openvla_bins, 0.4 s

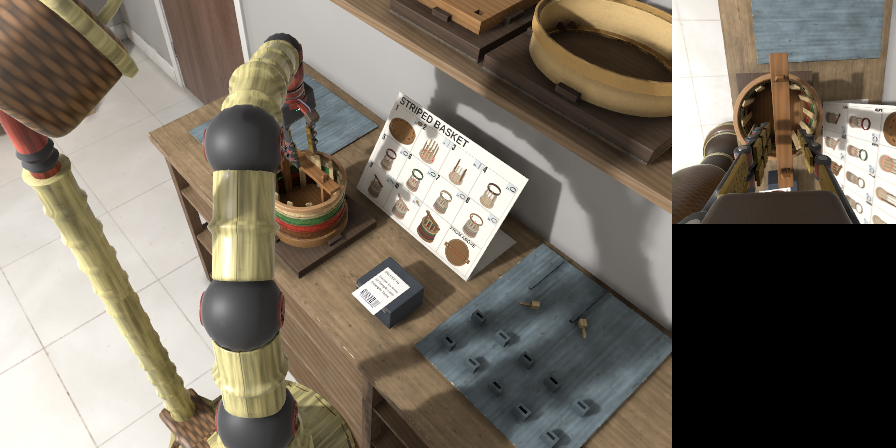R -79 -173 1384, 10 58 81, 78 -55 30, 44. Base. Camera 1223, -3 -64 -77

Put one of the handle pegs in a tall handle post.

187 163 91 125 169 195 54 128 128 128
